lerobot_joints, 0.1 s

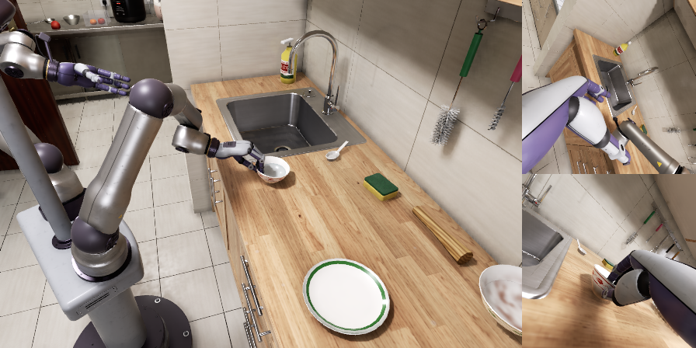R joints -21 31 114 75 -74 -49, 532 -262 42, 38 -39 -84, 62 -56 55, 0, tips 17 50 136, 24 64 138, 6 62 138, -14 72 133. L joints -44 -33 129 136 -36 -42, 263 84 311, 47 -87 -17, -75 -49 44, 106, tips 17 12 136, 28 -115 137, 6 -116 138, -18 -116 134. Camera -81 -943 738, 54 58 -62, 74 -68 1
{"right_j1.pos": -21.2, "right_j2.pos": 31.4, "right_j3.pos": 114.5, "right_j4.pos": 74.8, "right_j5.pos": -73.6, "right_j6.pos": -49.1, "right_grip.pos": 0, "right_thumb_x.pos": 17.1, "right_thumb_y.pos": 49.7, "right_thumb_z.pos": 136.2, "right_index_x.pos": 23.6, "right_index_y.pos": 64.0, "right_index_z.pos": 137.8, "right_middle_x.pos": 5.5, "right_middle_y.pos": 62.5, "right_middle_z.pos": 138.1, "right_ring_x.pos": -13.7, "right_ring_y.pos": 72.4, "right_ring_z.pos": 133.2, "left_j1.pos": -44.2, "left_j2.pos": -33.2, "left_j3.pos": 129.1, "left_j4.pos": 136.3, "left_j5.pos": -36.2, "left_j6.pos": -42.5, "left_grip.pos": 100, "left_thumb_x.pos": 16.5, "left_thumb_y.pos": 12.1, "left_thumb_z.pos": 135.8, "left_index_x.pos": 28.4, "left_index_y.pos": -114.9, "left_index_z.pos": 137.3, "left_middle_x.pos": 5.5, "left_middle_y.pos": -115.6, "left_middle_z.pos": 137.8, "left_ring_x.pos": -17.6, "left_ring_y.pos": -116.1, "left_ring_z.pos": 133.8}

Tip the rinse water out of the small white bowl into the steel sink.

{"right_j1.pos": -22.6, "right_j2.pos": 31.7, "right_j3.pos": 114.5, "right_j4.pos": 73.5, "right_j5.pos": -77.1, "right_j6.pos": -49.0, "right_grip.pos": 0, "right_thumb_x.pos": 20.9, "right_thumb_y.pos": 80.5, "right_thumb_z.pos": 119.9, "right_index_x.pos": 21.6, "right_index_y.pos": 44.1, "right_index_z.pos": 129.9, "right_middle_x.pos": 5.5, "right_middle_y.pos": 52.4, "right_middle_z.pos": 133.3, "right_ring_x.pos": -13.7, "right_ring_y.pos": 68.9, "right_ring_z.pos": 132.3, "left_j1.pos": -44.2, "left_j2.pos": -33.2, "left_j3.pos": 129.1, "left_j4.pos": 136.3, "left_j5.pos": -36.3, "left_j6.pos": -42.4, "left_grip.pos": 100, "left_thumb_x.pos": 16.5, "left_thumb_y.pos": 12.1, "left_thumb_z.pos": 135.8, "left_index_x.pos": 28.4, "left_index_y.pos": -114.9, "left_index_z.pos": 137.3, "left_middle_x.pos": 5.5, "left_middle_y.pos": -115.6, "left_middle_z.pos": 137.8, "left_ring_x.pos": -17.6, "left_ring_y.pos": -116.1, "left_ring_z.pos": 133.8}
